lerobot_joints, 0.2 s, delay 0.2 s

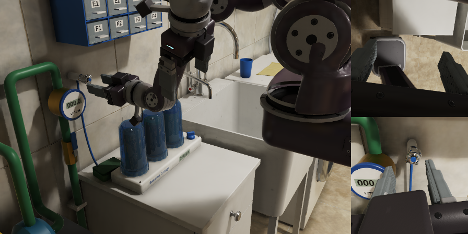R joints -32 78 7 73 34 -72 -24, 669 47 337, 100 0 0, 0 -98 21, 48. L joints 11 -11 18 146 60 26 108, 300 151 443, 28 -33 -90, -14 -94 31, 94. Torso joints 939. Camera -50 692 655, 52 -75 -42, -83 -56 -3
{"right_j1.pos": -31.5, "right_j2.pos": 77.7, "right_j3.pos": 7.2, "right_j4.pos": 73.0, "right_j5.pos": 33.6, "right_j6.pos": -71.5, "right_j7.pos": -24.4, "right_grip.pos": 51, "left_j1.pos": 11.3, "left_j2.pos": -10.5, "left_j3.pos": 18.1, "left_j4.pos": 145.6, "left_j5.pos": 60.0, "left_j6.pos": 26.1, "left_j7.pos": 108.4, "left_grip.pos": 100, "t1.pos": 939.1}

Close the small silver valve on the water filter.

{"right_j1.pos": -28.9, "right_j2.pos": 81.8, "right_j3.pos": 3.7, "right_j4.pos": 66.2, "right_j5.pos": 32.3, "right_j6.pos": -65.9, "right_j7.pos": -41.9, "right_grip.pos": 51, "left_j1.pos": 11.4, "left_j2.pos": -10.6, "left_j3.pos": 18.1, "left_j4.pos": 145.6, "left_j5.pos": 60.0, "left_j6.pos": 26.2, "left_j7.pos": 108.4, "left_grip.pos": 100, "t1.pos": 939.1}
